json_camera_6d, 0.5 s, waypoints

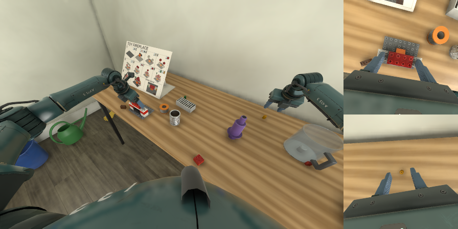R 534 -36 623, 18 41 90, 89 32 -32, 51. L -198 -66 668, 24 43 87, 79 44 -43, 83. Base. Camera 500, 0 -71 -71
{"right": {"position": [0.534, -0.036, 0.623], "rotation": [0.421, -0.854, 0.307, 0.890, 0.323, -0.321], "gripper": 0.051}, "left": {"position": [-0.198, -0.066, 0.668], "rotation": [0.564, -0.791, 0.236, 0.791, 0.435, -0.430], "gripper": 0.083}, "base": [0.000, 0.000, 0.000]}

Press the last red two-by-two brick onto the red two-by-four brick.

{"right": {"position": [0.534, -0.036, 0.623], "rotation": [0.421, -0.854, 0.307, 0.890, 0.323, -0.321], "gripper": 0.051}, "left": {"position": [-0.184, -0.079, 0.636], "rotation": [0.584, -0.775, 0.241, 0.784, 0.463, -0.413], "gripper": 0.083}, "base": [0.000, 0.000, 0.000]}
